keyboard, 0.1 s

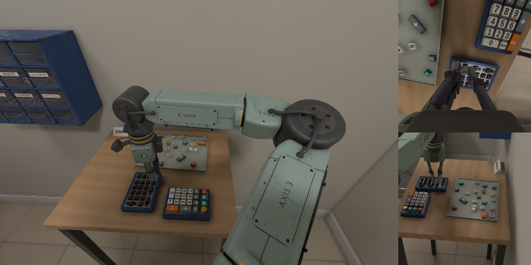R -149 439 346, 1 100 0, 13 0 -99, 15. Base. Camera 510, 0 62 78, 100 0 0

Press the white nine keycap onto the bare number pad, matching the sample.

> a7 f2 s4 e3 x5
